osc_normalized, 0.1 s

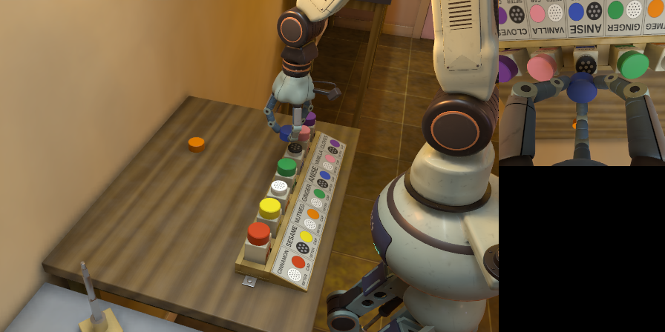R 279 -157 979, 1 0 -100, 73 68 0, 35, tips 0 -26 146, 22 13 146, -22 13 146. Base. Camera 351 750 1570, 1 -79 -61, -100 -5 4

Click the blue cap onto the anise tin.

[-0.028, 0.019, 0.004, -0.001, -0.010, 0.011, 0.71, 0.000, 0.000, 0.000, 0.000, 0.000, 0.000, 0.000, 0.000, 0.000, 0.000, 0.000, 0.000]
